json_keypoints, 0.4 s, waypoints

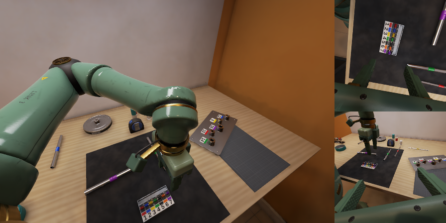R 372 -188 216, 27 90 -35, 96 -21 19, 110. L 359 124 129, -3 4 -100, 57 82 2, 60. Base. Camera 194 40 472, 72 37 -59, 46 -89 0
{"right": {"points": [339.8, -296.2, 257.9, 309.6, -174.5, 203.9, 434.2, -202.0, 229.0]}, "left": {"points": [362.6, 118.8, 248.7, 381.5, 156.7, 129.5, 335.8, 91.2, 128.2]}, "base": [0.0, 0.0, 0.000]}

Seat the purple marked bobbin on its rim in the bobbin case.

{"done": true}
